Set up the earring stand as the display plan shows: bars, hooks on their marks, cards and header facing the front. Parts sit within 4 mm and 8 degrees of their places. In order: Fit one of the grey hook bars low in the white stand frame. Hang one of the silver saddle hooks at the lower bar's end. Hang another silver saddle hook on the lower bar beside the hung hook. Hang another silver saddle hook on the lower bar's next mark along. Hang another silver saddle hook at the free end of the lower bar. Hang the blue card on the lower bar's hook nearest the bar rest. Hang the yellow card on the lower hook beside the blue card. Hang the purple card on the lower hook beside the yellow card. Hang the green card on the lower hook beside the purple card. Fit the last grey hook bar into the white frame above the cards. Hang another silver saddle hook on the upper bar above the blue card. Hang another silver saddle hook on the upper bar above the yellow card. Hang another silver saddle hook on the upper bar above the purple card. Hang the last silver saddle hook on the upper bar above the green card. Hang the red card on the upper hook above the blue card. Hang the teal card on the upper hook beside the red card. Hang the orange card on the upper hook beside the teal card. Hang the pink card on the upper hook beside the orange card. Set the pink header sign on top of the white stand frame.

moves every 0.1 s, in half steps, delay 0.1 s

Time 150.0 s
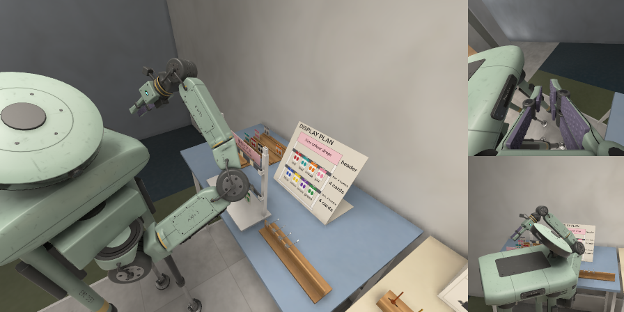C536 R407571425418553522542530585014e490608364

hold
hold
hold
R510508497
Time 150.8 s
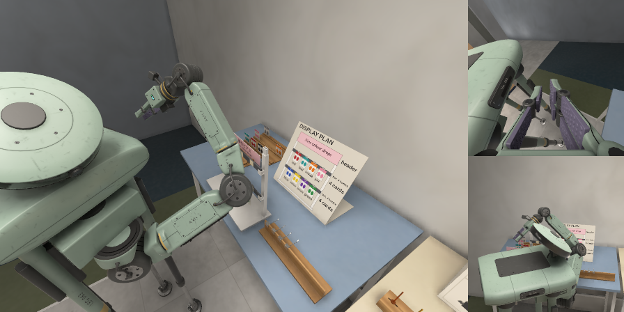C536 R414576423419554522542529586014e493611362

R584562465513490482500
R584562463515486478500
R582564461516484476500
R580566461516482476500
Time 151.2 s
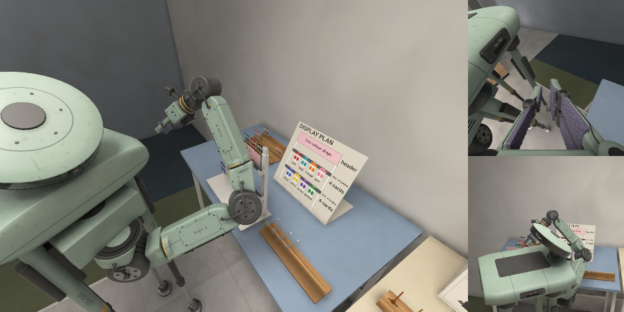C536 R432590415425563521537513592014e500624352

R578566461516484476500e516536456
R581566459516482476500e517520424
R577564456515482478500e514504403
R575560452513482482500e507494394
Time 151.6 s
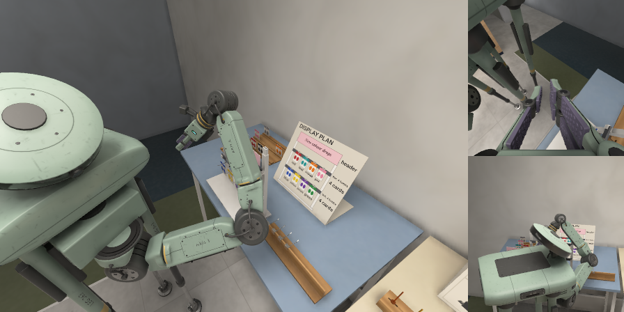C536 R449603406433571521526497596014e503629338

R578558446510484483500e500492389
R581552443508484485500e491484390
R579546440508486487500e485480395
R575540442505486491500e479478404
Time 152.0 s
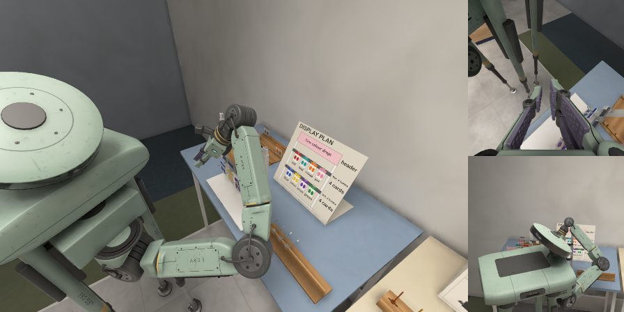C536 R465614395438576519515488598014e502627315

R568534445503488492500e475470418
R550524459501492494500e476466440
R534514473501494496500e480468459
R516506488e489480480
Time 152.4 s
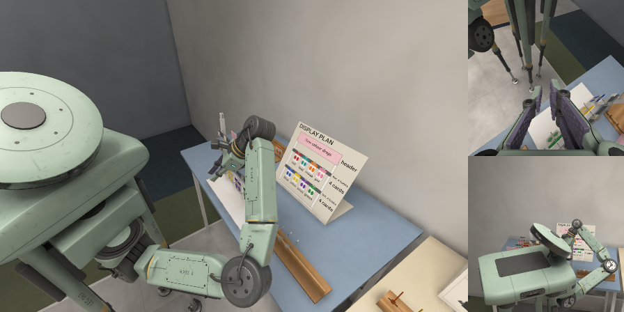C536 R476620386440578516508486599014e497621302

hold
R500502500
R500500500
hold
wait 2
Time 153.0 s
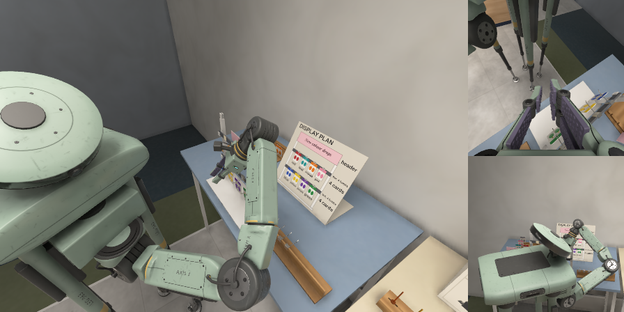C536 R476620385440578516507486599014e497620301

hold
R500500502
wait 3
R511510495e493492489
R524522487502498498500e487488476
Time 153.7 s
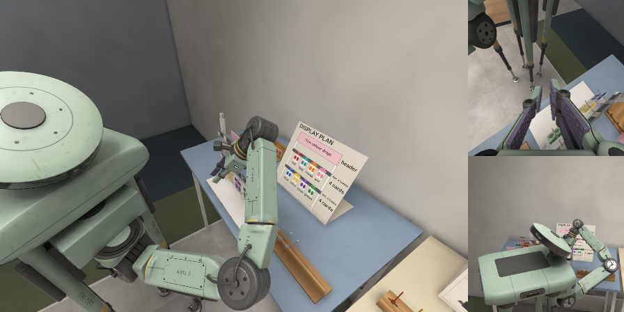C536 R476620386440578516507486599014e497620301

R548538472507492491500e483492463
R566550461512486484500e476488452
R582552449513480482500e474484454
R589548444509474481500e478478469
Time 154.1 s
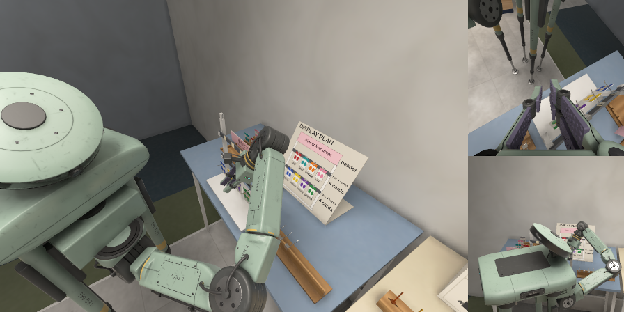C536 R489630378446582516497479598014e492618292

R596546449502468484500e486468496
R602546462495466489500e504468531
R603548484486466496500e508444570
R602550504478468497500e506420604
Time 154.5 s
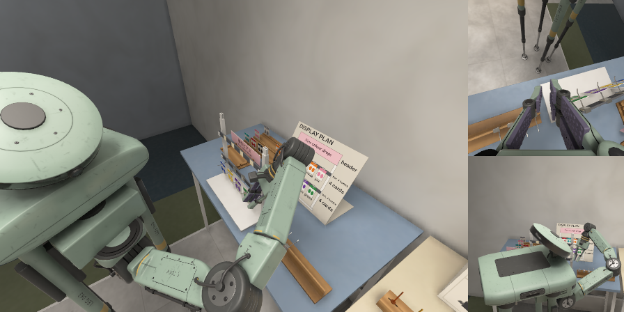C536 R510640370448586503473481594014e492611297

R592556521477470489500e510440613
R578568531482472481500e521490594
R554586534491476475500e521524549
R534592531496482471500
